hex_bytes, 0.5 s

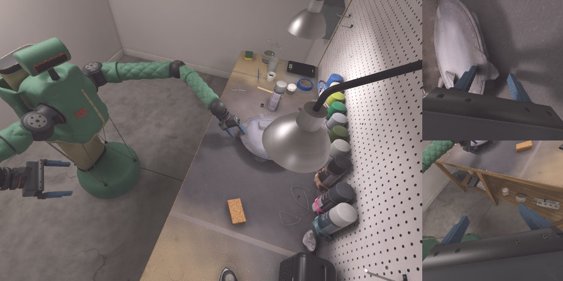R -498 728 359, 69 63 35, 38 9 -92, 110. L 200 934 767, 62 76 -21, -72 66 23, 68. Camera 985, 4 80 61, 100 -5 0

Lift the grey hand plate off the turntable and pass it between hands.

7FF803805800800800000AEA6C29157FE7386FF62F
